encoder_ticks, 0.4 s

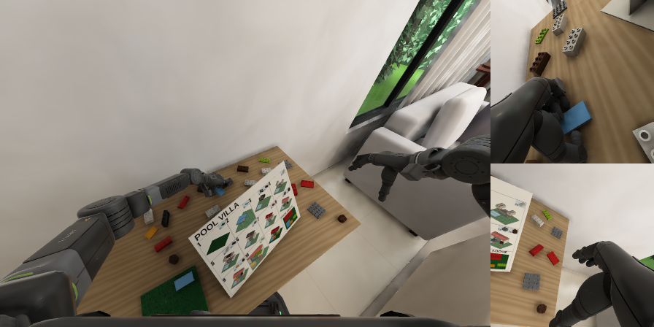R joints -2 66 19 126 71 -81 13, 368 -368 326, 0 0 -100, 96 26 0, 96, tips 15 -12 123, 21 106 124, 4 106 125, -13 107 122, -28 104 102. L joints 51 25 -78 54 88 -32 -38, 548 134 -3, 0 0 -100, -63 78 0, 26, tips 16 -18 106, 16 -75 108, 6 -44 74, -10 -40 66, -22 -39 60. Torso joints 373. Base. Head 0 47. Camera 72 -2 725, 68 0 -73, 0 -100 0
2025,2803,2265,3487,2854,1129,2194,96,15,-12,123,21,106,124,4,106,125,-13,107,122,-28,104,102,2632,2338,1158,2658,3051,1682,1621,26,16,-18,106,16,-75,108,6,-44,74,-10,-40,66,-22,-39,60,373,0,0,2048,2048,2582

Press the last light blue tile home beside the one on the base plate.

2025,2803,2265,3487,2854,1129,2194,96,15,-12,123,21,106,124,4,106,125,-13,107,122,-28,104,102,2632,2338,1157,2658,3051,1682,1622,19,17,-23,106,17,-70,108,6,-44,74,-10,-40,65,-21,-39,59,373,0,0,2048,2048,2582
